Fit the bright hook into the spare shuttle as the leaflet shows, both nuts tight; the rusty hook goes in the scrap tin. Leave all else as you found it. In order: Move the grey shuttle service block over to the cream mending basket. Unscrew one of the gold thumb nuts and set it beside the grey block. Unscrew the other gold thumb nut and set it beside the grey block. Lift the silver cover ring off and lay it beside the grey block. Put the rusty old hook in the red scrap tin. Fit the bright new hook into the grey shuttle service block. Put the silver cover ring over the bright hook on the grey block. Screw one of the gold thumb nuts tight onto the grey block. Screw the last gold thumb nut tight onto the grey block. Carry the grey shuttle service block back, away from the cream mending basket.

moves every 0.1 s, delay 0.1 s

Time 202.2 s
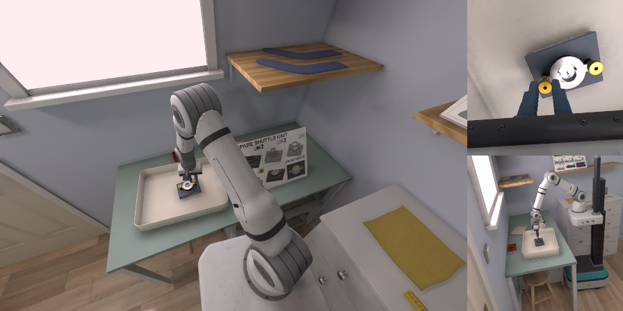C548 R446689375500600500401500484019e479551335 E486548

R500504499
R500505500
R500504500
R500500500
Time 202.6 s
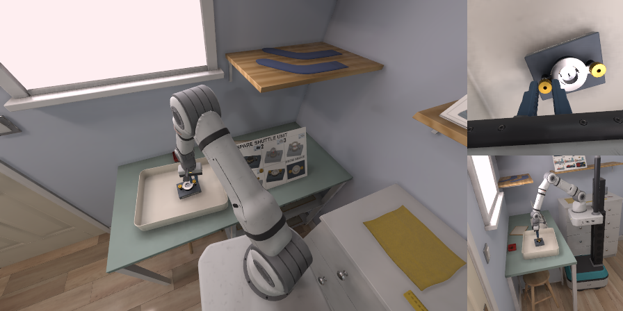C548 R446690375500600500401500483019e478552336 E486548

hold
hold
hold
hold
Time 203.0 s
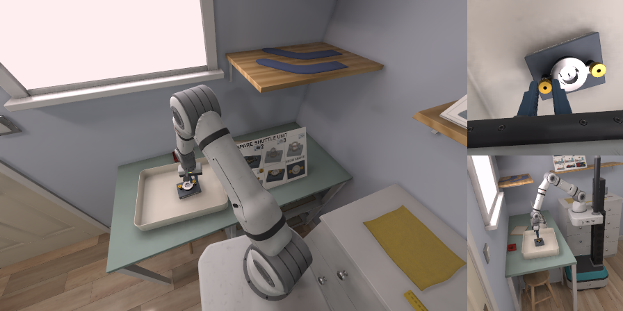C548 R446690374500600500401500483019e478552336 E486548

hold
R500500500500522500500
R500500500500544500500
R500500500500556500500
R500500500499556500500
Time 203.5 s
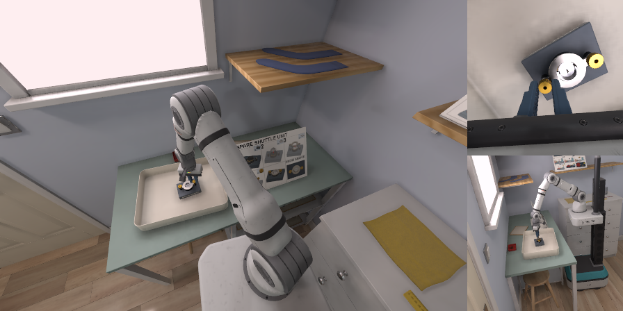C548 R446690374500600500401500512019e478552336 E486548

R500500500499557500500
R500500500500557500500
R500500500500557500500
R500500500500556500500
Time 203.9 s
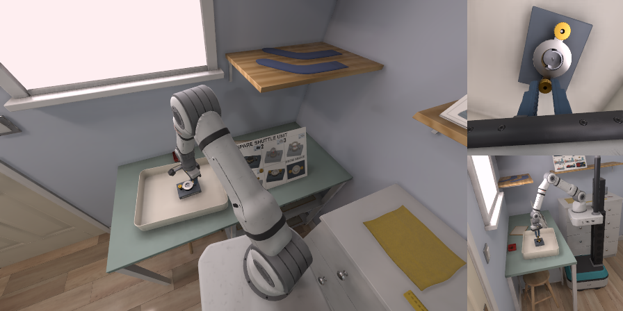C548 R446690374500600500438500579019e478552336 E486548

R500500500499556500500
R500500500499556500500
R500500500500557500500
R500500500500557500500
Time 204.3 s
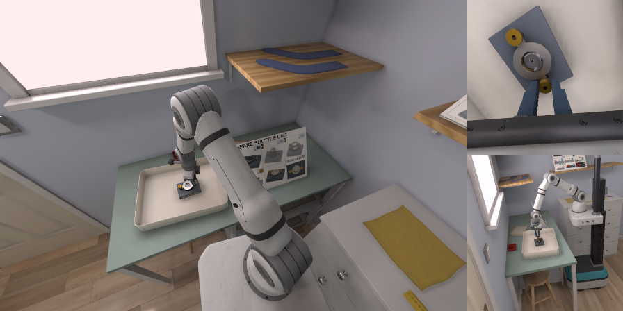C548 R446690375500600499511501599019e478552336 E486548

R500500500499557500500
R500500500499557500500
R500500500499557500500
R500500500500556500500
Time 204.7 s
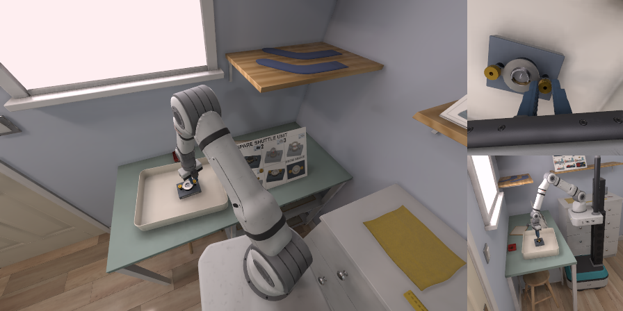C548 R446690375500600500579500562019e478552336 E486548

R500500500500556500500
R500500500500557500500
R500500500499557500504
R500500500499557500500
